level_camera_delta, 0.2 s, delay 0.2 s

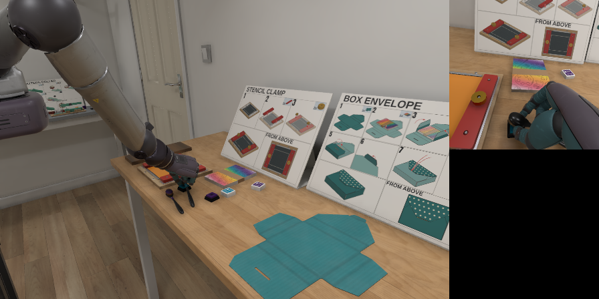R -154 386 873, -15 88 46, 95 0 32, 6, tips 16 31 124, 16 60 125, 7 45 62, -10 42 56, -22 42 51. Base. Camera 419, -2 32 95, 100 8 0

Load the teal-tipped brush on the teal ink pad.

R499502501486500495494t501514496i502487496m500500500r500500500l501499501 B500500500
